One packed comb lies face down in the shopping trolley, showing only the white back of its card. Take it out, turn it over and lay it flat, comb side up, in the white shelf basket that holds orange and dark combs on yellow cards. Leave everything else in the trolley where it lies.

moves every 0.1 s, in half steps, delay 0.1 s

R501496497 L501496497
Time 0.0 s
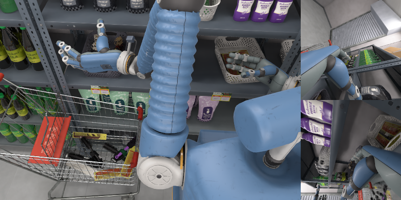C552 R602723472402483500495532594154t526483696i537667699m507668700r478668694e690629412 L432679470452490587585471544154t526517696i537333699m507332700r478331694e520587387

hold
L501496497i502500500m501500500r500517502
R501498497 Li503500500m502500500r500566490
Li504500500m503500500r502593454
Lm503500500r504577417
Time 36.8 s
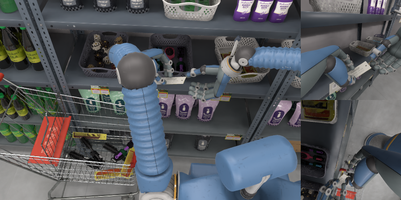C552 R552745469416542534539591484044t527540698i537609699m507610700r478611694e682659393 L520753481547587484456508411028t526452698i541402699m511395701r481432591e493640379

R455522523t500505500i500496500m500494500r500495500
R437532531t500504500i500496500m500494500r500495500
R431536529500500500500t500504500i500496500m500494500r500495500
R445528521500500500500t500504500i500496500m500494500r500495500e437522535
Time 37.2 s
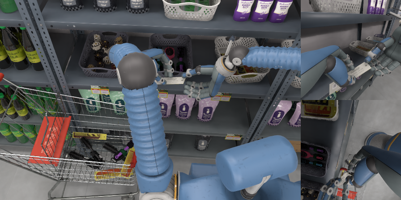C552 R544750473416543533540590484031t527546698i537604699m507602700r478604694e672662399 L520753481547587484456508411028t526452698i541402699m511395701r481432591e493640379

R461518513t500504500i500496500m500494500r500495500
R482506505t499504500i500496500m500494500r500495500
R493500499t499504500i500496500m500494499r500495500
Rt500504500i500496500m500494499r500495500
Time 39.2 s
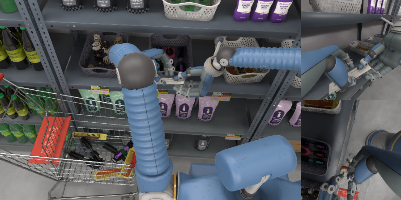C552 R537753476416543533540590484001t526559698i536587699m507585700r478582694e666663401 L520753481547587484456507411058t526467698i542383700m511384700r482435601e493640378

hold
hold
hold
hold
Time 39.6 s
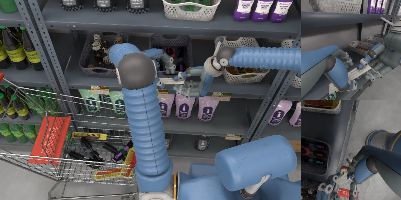C552 R537753476416543533540590484001t526559698i536587699m507586700r478582694e666663401 L520753481547587484456508411074t526475698i542375700m511375699r482435607e493640378

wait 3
L497488499
L491476500
R503496498510496497500 L484460504
R503496496521490493500 L480450505
R503496496543478483500 L480452505
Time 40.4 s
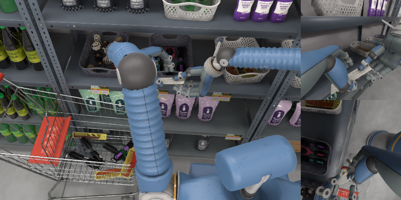C552 R537753476416542534541590489001t526559698i536587699m507586700r478582694e666662400 L518748482547587484456508411074t526475698i542375700m511375699r482435607e494639377

R503496496563468474500 L483464503
R503496496565468473500e425430423 L491478500
R503496496555474479500 L497488499
R504496495543480483500
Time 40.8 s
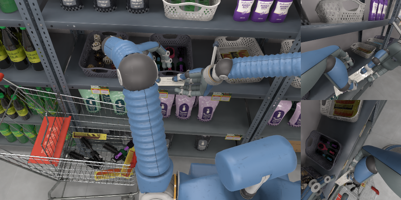C552 R536753476415542533551581529001t526559698i536587699m507586700r478582694e656650387 L515743482547587484456507411074t526475698i542375700m511375699r482435607e494639377

R505496497537482484500
R505496497537484484500
R503496498537484484500e379466414
R505504493531486482500e426486457
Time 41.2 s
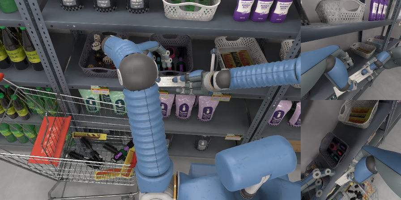C552 R537753476415541532552567552001t526559698i536587699m507586700r478582694e639642372 L515743483547587484455507411074t526475698i542375700m511375699r482435607e494639377

R505502493526490485500e511512528
R505500497524492489500e559526568
R505494502522492495500 L507498501
R502496499521490493500e539528554
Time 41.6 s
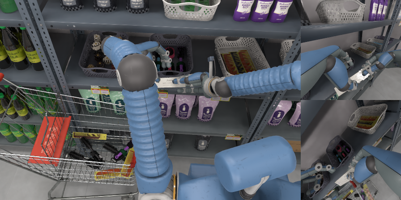C552 R537754476416543534554554565001t526559698i536587699m507586700r478582694e643643377 L516743483547587484456508411074t526475698i542375700m511375699r482435607e494639377

R498496497521488493500 L500496496
R497498495521488493500
R501496497519488494500
R503496498519490494500
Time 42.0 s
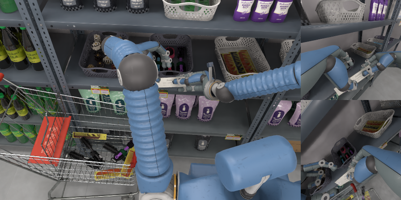C552 R537753475416543533551542575001t526559698i536587699m507586700r478582694e648647382 L515743483547587484456508411074t526475698i542375700m511375699r482435607e494639377

R503498498519490494500
R503498496523488492500
R503498498536482487500
R503496498554474481500
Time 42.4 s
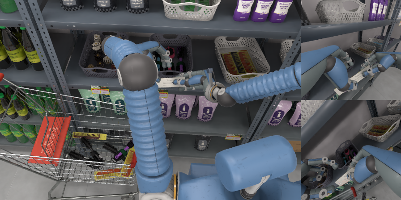C552 R537753476416544533547527584001t526559698i536587699m507586700r478582694e651649386 L515743483547587484456508411074t526475698i542375700m511375699r482435607e494639377

R501498497565468477500
R501498497572462473500
R500498496578460472500
R500498496582458470500
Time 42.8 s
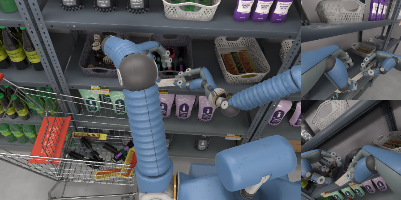C552 R537753476417544534529482594001t526559698i536587699m507586700r478582694e653656395 L515743483547587484456508411074t526475698i542375700m511375699r482435607e494639377

R500498496585456468500
R502498495587454467500
R502500495591452465500e480544543
R503500496597450464500t500512497
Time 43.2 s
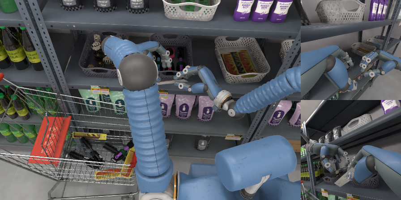C552 R537753476416543533495433574001t526559698i536587699m507586700r478582694e652663403 L515743483547587484456508411074t526475698i542375700m511375699r482435607e494639377

R503500496597452464500e476540534
R503502496589456466500
R505500497570464474500
R503500498541478484500
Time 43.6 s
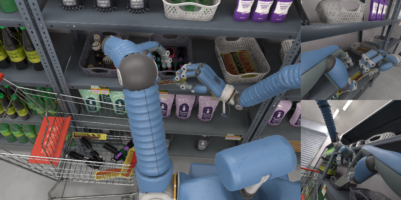C552 R537753475416543533464410524001t526560698i536587700m507586700r478582694e647667406 L515743483547587484456508411074t526475698i542375700m511375699r482435607e494639376

hold
hold
hold
hold
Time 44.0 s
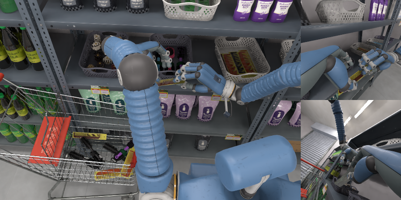C552 R537753475416543533460410516001t526560698i536587700m507586700r478582694e646668406 L515743483547587484456508411074t526475698i542375700m511375699r482435607e494639376

hold
hold
R502496499 L503498496
hold
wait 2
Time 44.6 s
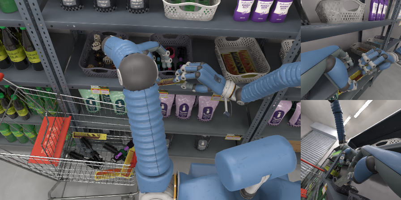C552 R537753476416543533460410516001t526560698i536587700m507586700r478582694e646668406 L515744483547587484456508411074t526475698i542375700m511375699r482435607e494639377

L504518503495498503500e500512530
L507540508491494505500e511518544
L510566513486490508500e523524558
L512576514486488508500e529528560
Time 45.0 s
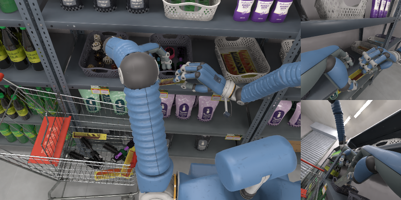C552 R537753476416543533460410516001t526560698i536587700m507586700r478582694e646668406 L516750484545587481458502409074t526475698i542375700m511375699r482435607e496640381

R503496498 L515566506490492508500e523524549
L517548497496496505500e511518535
L516526491
Rt499511496i500493497m501495497 L511516491
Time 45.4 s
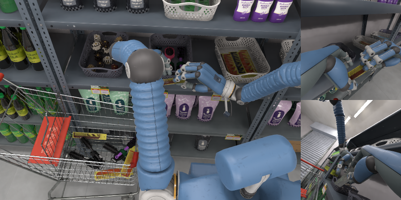C552 R537753476416543533460410516001t526560698i536587700m507586700r478582694e646668406 L518760485544587478461496408074t526475698i542375700m511375699r482435607e499643386

R501496497 L508508493
hold
hold
hold
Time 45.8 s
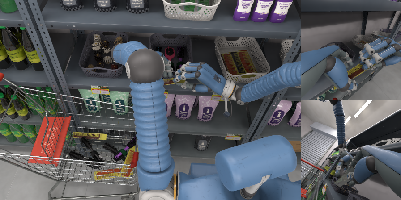C552 R537753476416543533460410516001t526560698i537587699m507586699r478582694e646668406 L519761484543588479461497408074t526475698i542375700m511375699r482435607e499643386

hold
Lt500493500i500505500m500505500
hold
Lt500494500i500505500m500505500
Lt500496500i500506500m500505500
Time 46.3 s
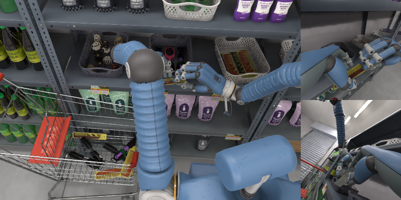C552 R537753476416543533460410516001t526560698i537587699m507586699r478582694e646668406 L519761484543588479461497408063t527469698i542380700m511380699r482435607e499643386

Lt500496500i500506500m500505500
Lt500496500i500506500m500505500
Lt500496500i500506500m500505500
Lt500501500i500501500m500505500
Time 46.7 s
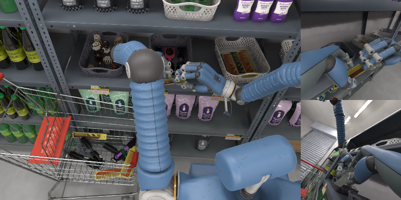C552 R537753476416543533460410516001t526560698i537587699m507586699r478582694e646668406 L519761484543588479461497408053t527465698i542387700m511386699r482435607e499643386

Lm500505500
Lt500496499i500503499m499500500
Lt500491498i500505499m500500499r500500497
Lt500490498m500501499r500500495
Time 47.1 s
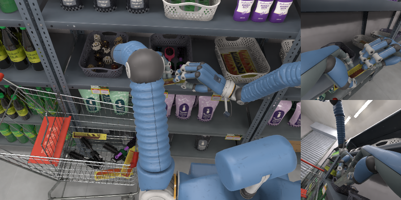C552 R537753476416543533460410516001t526560698i537587699m507586699r478582694e646668406 L519761484543588479461497408052t527465698i542388700m511388699r482435606e499643386

Li499505499m500503499r500500495
Lr500500495
Lt500493499r500500495
Lr500499495
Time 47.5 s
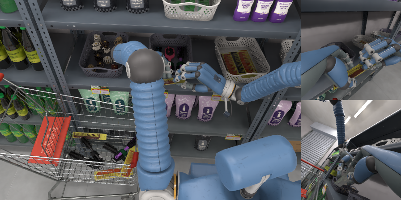C552 R537753476416543533460410516001t526560698i537587699m507586699r478582694e646668406 L519761484543588479461497408051t527464698i542388700m511388699r482435599e499643386

hold
Lr500499496
Rt500505499i500496499m500497499 Lr500499496
Rt501500500i500499500m500499500
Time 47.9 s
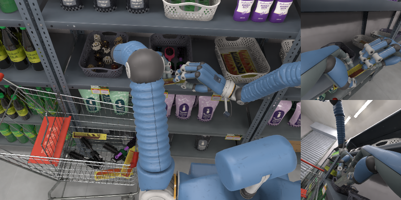C552 R537753476416543533460410516001t526559698i537587699m507586700r478582694e646668406 L519761484543588479461497408051t526464698i542388700m511388699r482434593e499643386

Rt500499500i500501500m500502500r500502500 Lr500498497
Rt500498500i500503500m500503500r500503500
Rt500497500i500504500m500504500r500505500
Rt500492500i500509500m500510500r500511500
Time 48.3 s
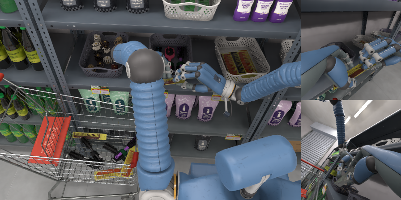C552 R537753476416543533460410516007t527557698i537590700m507589700r478585694e646668406 L519761484543588479461497408051t526464698i542388700m511388699r481432590e499643386

Rt500485500i500516500m500514499r500524501
Rt500485500i500517500m500515499r500519500
Rm500513500r500512499
Rt500496500r500506499
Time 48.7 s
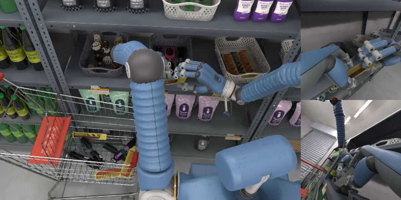C552 R537753476416543533460410516041t527541698i537608699m507606699r478607694e646668406 L519761484543588479461497408051t526464698i542388700m511388699r481432590e499643386

hold
hold
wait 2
R507494496
R514490492
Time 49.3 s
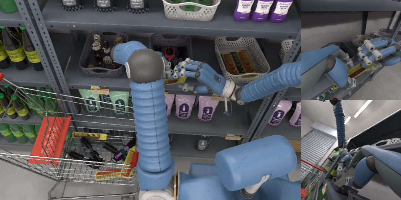C552 R537753476416543533460410516045t527540698i537610700m507610699r478611693e646668406 L519761484543588479461497408051t526464698i542388700m511388699r481432590e499643386

R531482485
R550472479
R573462471 L509494500505502502500
R591452463 L522490502513504502500
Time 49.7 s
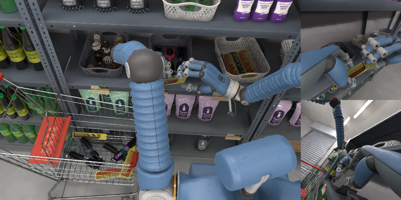C552 R544750473416543534460410516044t527540698i537610700m507610699r478611693e651663403 L519761484543588479461497408051t526464698i542388700m511388699r481432590e499643386

R604446456 L538484506523508503500
R610442455 L552478510532512505500t502493499r500499499
R602444457500498500500 L562474516540516505500e468494479
R591450463 L566476516542516506500
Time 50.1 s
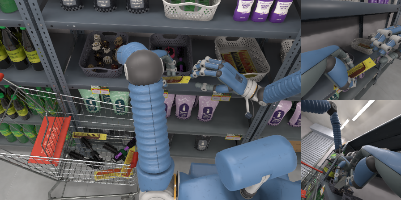C552 R562740466416542534461409516045t527540698i537610700m507610699r478611693e664655393 L527759487540591491455511412051t527464698i542388700m511388699r481431590e497640381

R584464462 L567476518544516505500
R587480454 L566478516544516505500
R596490446 L566476516544518505500
R599496440 L566476516544518505500e427518504
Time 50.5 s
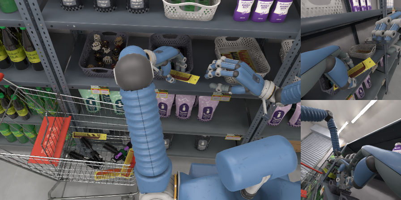C552 R577736458416543534461410516045t527540698i537610700m507610699r478611693e675650384 L538756492536592511445531422051t527465698i542388700m511388699r481431590e489640376

R601498439 L570478518545518502500e425526514
R601500439 L574478523545518502500e432530526
R599500440 L584484531540516503500
R599498440 L601490545531512501500
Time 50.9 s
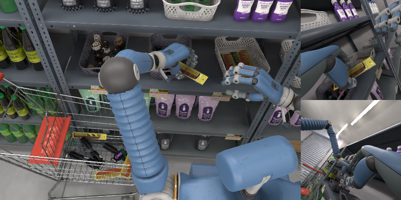C552 R595736448416542535461409516045t527540698i537610700m507610699r478611693e687648375 L550752497536588530436547439051t527465698i542388700m511388699r481431590e479643378

R591500445 L612500557521508500500
R574500456 L619504562513506499500
R550500470 L620506563511504499500
L618504564511502499500
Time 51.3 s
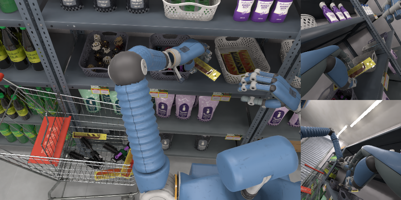C552 R608736440416542535461409516045t527540698i537610700m507610699r478611693e695647368 L570753508536586537433551446051t527465698i542388700m511388699r481431590e489647390

L617504565511502499500
R498498497 L617504565512502498500
L618506564512502498500
L618506564512502498500
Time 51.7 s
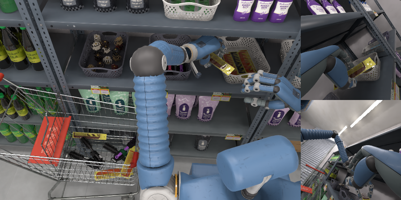C552 R609736440416543534461410516045t527540698i537610700m507610699r478611693e695647367 L591755520536584540432553450051t527465698i542388700m511388699r481431590e504652401

L618504564511502499500
L618504564511502499500
L616504564512502498500
L616504564512502498500
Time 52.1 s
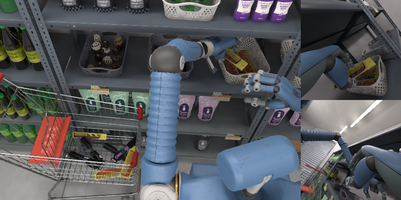C552 R609736440416543534460410516045t527540698i537610700m507610699r478611693e695647367 L612756532536583543430554453051t527465698i542388700m511388699r481431590e518661410

L613512563511502499500
L609526560507502501500
L590550551500502504500t500493499e573598560
L562576537490500508500e566596553
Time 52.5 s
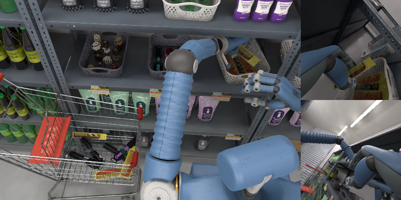C552 R609736440416543534460410516045t527540698i537610700m507610699r478611693e695647367 L631761542535583543428553455051t527465698i542388700m511388699r481431590e531673419

L533590523484500509500e570586539
L515580515481500511500e578576525
L510564510481500511500
L507550508480498513500
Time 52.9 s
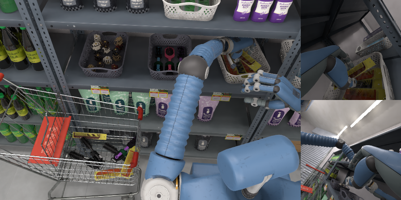C552 R609736440416543533460410516045t527540698i537610700m507610699r478611693e695647367 L635776545529590532424543450051t527465698i542388700m511388699r481431590e544684422

L506542506477498515500
L505530504474498519500
L506522503474498519500
L507516501478498517500e530606529
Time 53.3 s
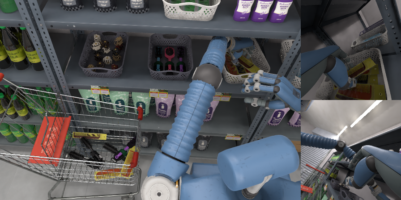C552 R609736440416543534460410516045t527540698i537610700m507610699r478611693e695647367 L636783546520597516421526445051t527465698i542388700m511388699r481431590e557697423

L503514498484498513500e507590528
hold
L494500497501498502500
L495494496503498498500
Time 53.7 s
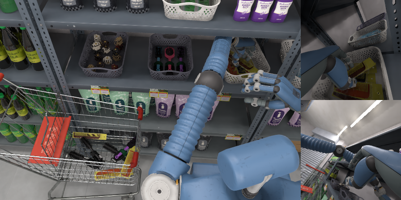C552 R609736440416543533460410516045t527540698i537610700m507610699r478611693e695647367 L636786546514599509420517443051t527465698i542388700m511388699r481431590e559705426

hold
hold
hold
L495498496500500500500
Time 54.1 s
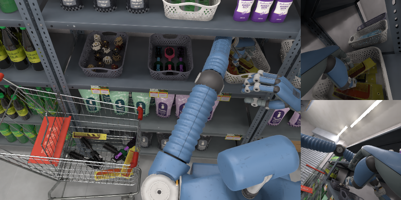C552 R609736440416543533461410516045t527540698i537610700m507610699r478611693e695647367 L636785546514598510420518442051t527465698i542388700m511388699r481431590e559704425

hold
R495498496
R494498497
hold
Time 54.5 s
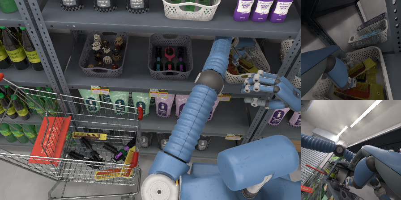C552 R609736439416543533461410516045t527540698i537610700m507610699r478611693e695647367 L636785546514598510420517442051t527465698i542388700m511388699r481431590e559705425

hold
L495496496500500500500
hold
hold
